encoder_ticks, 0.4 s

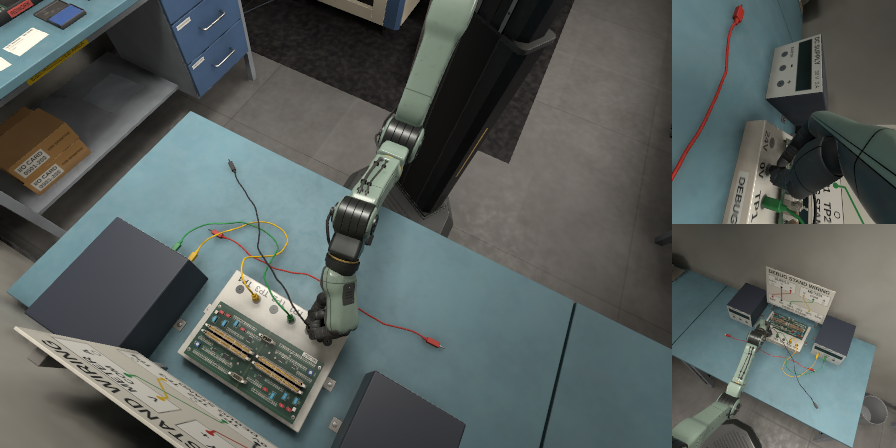R joints -34 27 91 6 -67 -63, 672 401 76, 64 -10 -76, 12 99 -3, 0, tips 23 43 148, 22 68 151, 8 54 76, -14 51 68. Torso joints 620. Base. Camera 717 510 816, -26 -36 -90, -86 51 4
1661,2355,3081,2119,1287,1327,0,23,43,148,22,68,151,8,54,76,-14,51,68,620,0,0,2048

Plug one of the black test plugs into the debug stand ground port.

1669,2353,3055,2125,1306,1319,0,23,71,136,28,35,136,8,54,76,-14,52,67,619,0,0,2048
